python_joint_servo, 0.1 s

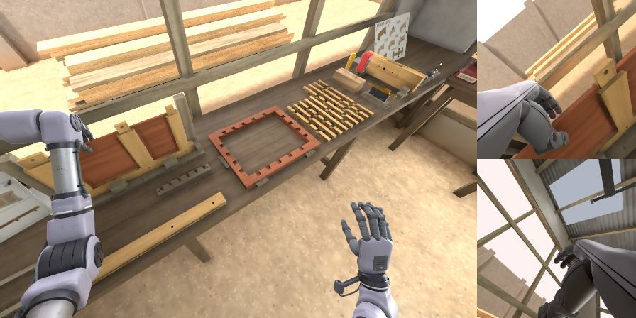R joints -39 29 134 57 32 -40, 398 -330 230, 99 0 -17, 17 0 99, 79, tips 15 0 124, 25 93 125, 5 94 125, -15 94 122, -37 92 108. L joints 52 21 71 7 -84 11, 679 484 265, 6 2 -100, -93 -37 -6, 33, tips 15 -20 124, 22 -69 125, 5 -68 125, -12 -66 121, -32 -66 109. Torso joints 428. Base. Head -3 54. Camera 233 -4 752, 59 -3 -81, -5 -100 0
right.servo_j([-0.675, 0.503, 2.341, 0.992, 0.558, -0.693])
right.gripper.move(0.079)
right.move_thumb(0.015, 0.000, 0.124)
right.move_index(0.025, 0.093, 0.125)
right.move_middle(0.005, 0.094, 0.125)
right.move_ring(-0.015, 0.094, 0.122)
right.move_little(-0.037, 0.092, 0.108)
left.servo_j([0.908, 0.372, 1.241, 0.119, -1.475, 0.199])
left.gripper.move(0.033)
left.move_thumb(0.015, -0.020, 0.124)
left.move_index(0.022, -0.069, 0.125)
left.move_middle(0.005, -0.068, 0.125)
left.move_ring(-0.012, -0.066, 0.121)
left.move_little(-0.032, -0.066, 0.109)
torso.move(0.428)
base.move(0.000, 0.000, 0.000)
head.move(-0.053, 0.941)

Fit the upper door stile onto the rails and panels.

right.servo_j([-0.675, 0.502, 2.341, 0.992, 0.557, -0.693])
right.move_index(0.025, 0.094, 0.125)
right.move_little(-0.038, 0.093, 0.108)
left.servo_j([0.918, 0.372, 1.241, 0.118, -1.483, 0.196])
left.gripper.move(0.031)
left.move_thumb(0.015, -0.023, 0.125)
left.move_middle(0.005, -0.069, 0.125)
left.move_ring(-0.013, -0.068, 0.121)
left.move_little(-0.033, -0.070, 0.109)
head.move(-0.056, 0.941)
